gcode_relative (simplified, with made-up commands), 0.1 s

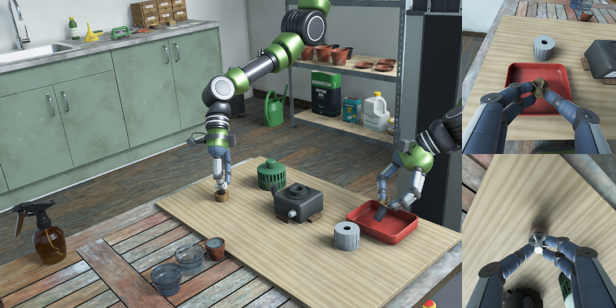R 686 -203 827, 0 0 -100, -76 -65 0, 14, tips 0 -16 145, 12 18 147, -12 12 147. L 505 184 828, 70 -7 -71, -9 -100 0, 14, tips 0 17 145, 12 -17 147, -12 -12 146. Camera 1341 674 1381, -57 -72 -40, -75 65 -10

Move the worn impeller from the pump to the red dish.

T1 G91 G1 X0.3 Y-0.2 Z-0.3 A0.0 B0.0 C0.0 S0.0
T2 G91 G1 X-0.1 Y0.2 Z-0.7 A0.0 B0.0 C0.0 S0.0
